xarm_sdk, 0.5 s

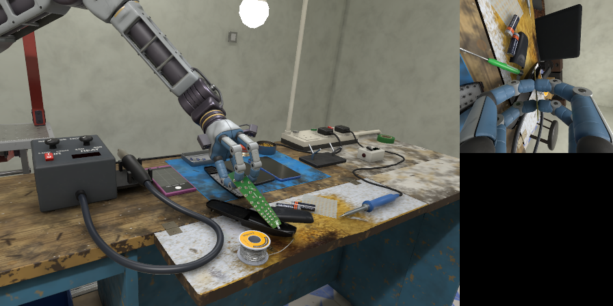R 959 506 67, 88 -1 -47, 47 -12 87, 0, tips 18 -8 131, 18 4 130, -18 8 131, -18 -6 131. Camera 1404 160 315, -79 53 -33, 53 84 7
arm.set_servo_cartesian([959.3, 505.6, 66.8, 118.4, -5.8, 86.3])
arm.set_gripper_position(0)
arm.move_thumb(18.4, -8.4, 130.6)
arm.move_index(18.4, 4.3, 130.4)
arm.move_middle(-18.4, 7.6, 130.9)
arm.move_ring(-18.4, -6.2, 130.9)

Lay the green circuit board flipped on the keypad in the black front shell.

arm.set_servo_cartesian([946.9, 504.3, 101.5, 120.5, -0.5, 88.9])
arm.move_thumb(18.4, -6.8, 129.6)
arm.move_index(18.4, 1.7, 128.4)
arm.move_middle(-18.4, 3.6, 128.8)
arm.move_ring(-18.4, -2.4, 129.2)
